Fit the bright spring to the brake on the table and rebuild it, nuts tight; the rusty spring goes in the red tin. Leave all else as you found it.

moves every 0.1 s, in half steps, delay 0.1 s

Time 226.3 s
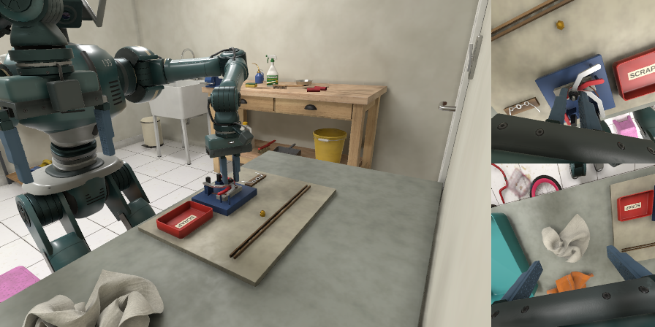C522 R437542356499600500554500584110e364498345 L489586434501600500403501475020e492516508

L500500500501614502500
L500500500500616500500
L500500500500616500500e500498500
L501500502500616500500
L500500500500616500500
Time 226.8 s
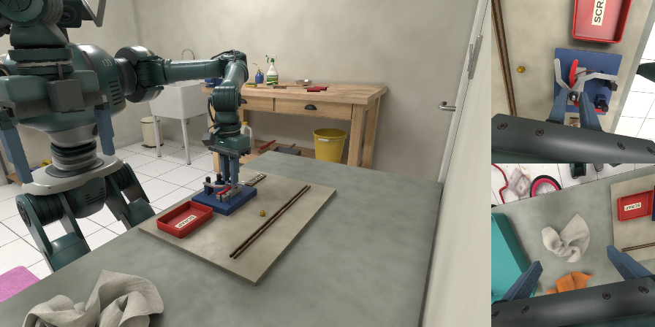C522 R438542356499600500554500584110e364498345 L489586434500600500433500574020e492517508

L500500500500614500500
L500500500501614502500
L500500500501616502500e500500500
L500500500500616500500
L500500500500616500500
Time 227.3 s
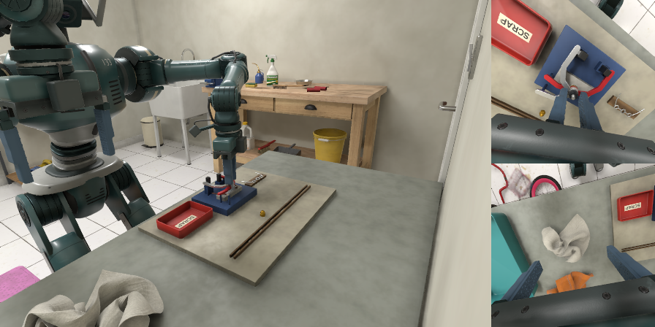C522 R437542356499600500554500584110e364498345 L489586434500600500535500594020e492518508

L498502501501606502487
L500500500501566502500
L500498500500524500500
hold
L502498499500492500500
